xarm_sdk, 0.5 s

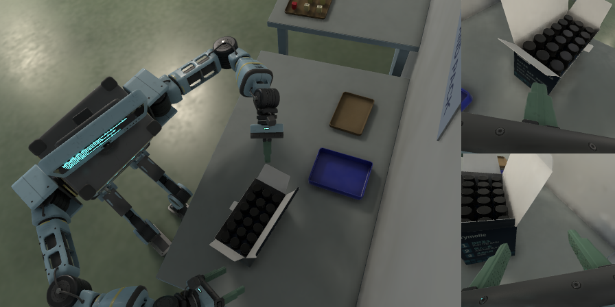R 711 -54 977, 27 86 -43, 92 -9 39, 85. L 539 334 961, 50 -65 -57, -79 -61 0, 0. Base. Camera 982 -113 2136, -41 28 -86, 75 65 -14
right.set_servo_cartesian([710.5, -54.4, 976.7, 137.7, -54.5, 120.9])
right.set_gripper_position(656)
left.set_servo_cartesian([538.5, 334.2, 960.9, 179.9, -54.9, -52.5])
left.set_gripper_position(0)
base.move(0.0, 0.0, 0.0)

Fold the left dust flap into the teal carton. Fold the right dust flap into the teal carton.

right.set_servo_cartesian([714.8, -42.2, 967.1, 137.7, -54.4, 120.7])
right.set_gripper_position(652)
left.set_servo_cartesian([545.9, 324.9, 949.5, 180.7, -54.8, -53.1])
left.set_gripper_position(1)
base.move(-0.1, 0.2, 0.0)
